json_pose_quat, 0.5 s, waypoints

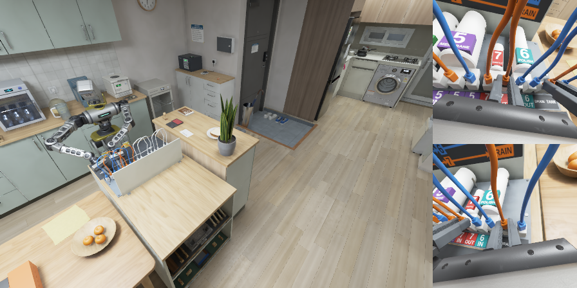R 611 -262 60, 78 23 -58, 28 -96 -1, 13. L 613 -156 60, 81 -12 -58, -15 -99 -1, 13. Base. Camera 1972 -505 1151, -53 60 -60, 75 66 0
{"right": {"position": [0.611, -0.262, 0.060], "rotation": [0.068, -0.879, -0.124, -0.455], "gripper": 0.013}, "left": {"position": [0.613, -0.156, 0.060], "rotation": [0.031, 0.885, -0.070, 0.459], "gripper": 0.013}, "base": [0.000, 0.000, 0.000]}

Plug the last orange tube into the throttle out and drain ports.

{"right": {"position": [0.617, -0.262, 0.059], "rotation": [0.064, -0.881, -0.121, -0.453], "gripper": 0.000}, "left": {"position": [0.619, -0.157, 0.059], "rotation": [0.039, 0.887, -0.070, 0.455], "gripper": 0.000}}
